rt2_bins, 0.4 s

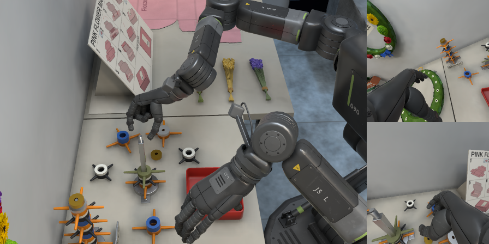R 624 -226 118, 40 30 -87, 60 -80 0, 28, tips 15 17 124, 15 77 125, 6 43 74, -10 41 65, -21 39 59. L 599 146 239, 0 0 -100, -100 0 0, 96, tips 15 12 123, 21 -106 124, 4 -106 125, -13 -107 122, -28 -104 102. Camera 811 560 973, -25 -65 -72, -93 37 -1

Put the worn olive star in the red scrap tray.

0 139 184 115 129 127 94 180 128 128 128 128 128 128 128 128 128 128 128 128 128 128 128 128 129 128 128 128 128 0 128 128 128 128 128 128 128 128 128 128 128 128 128 128 128
